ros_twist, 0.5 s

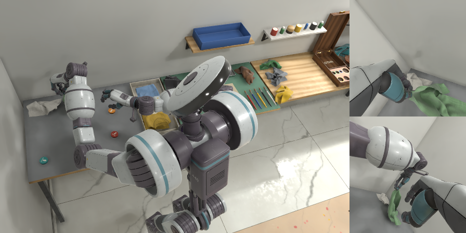R 657 66 208, 57 32 -76, 67 37 65, 30, tips 21 33 153, 30 83 154, 6 83 154. L 871 240 196, 4 4 -100, -74 -67 -6, 0, tips 21 -49 154, 30 -64 155, 4 -58 153. Base. Camera -381 511 1531, 45 -42 -78, -58 -81 10

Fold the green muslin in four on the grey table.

right_twist: {linear: {x: 0.000, y: 0.000, z: 0.000}, angular: {x: 0.00, y: 0.00, z: 0.00}}
right_gripper: {position: 0.030}
right_thumb: {thumb_x: 0.000, thumb_y: 0.000, thumb_z: 0.000}
right_index: {index_x: 0.000, index_y: 0.000, index_z: 0.000}
right_middle: {middle_x: 0.000, middle_y: 0.000, middle_z: 0.000}
left_twist: {linear: {x: -0.007, y: -0.019, z: 0.113}, angular: {x: 0.05, y: -0.08, z: -0.27}}
left_gripper: {position: 0.000}
left_thumb: {thumb_x: 0.000, thumb_y: 0.000, thumb_z: 0.000}
left_index: {index_x: 0.000, index_y: 0.000, index_z: 0.000}
left_middle: {middle_x: 0.000, middle_y: 0.000, middle_z: 0.000}
cmd_vel: {linear: {x: 0.000, y: 0.000}, angular: {z: 0.000}}
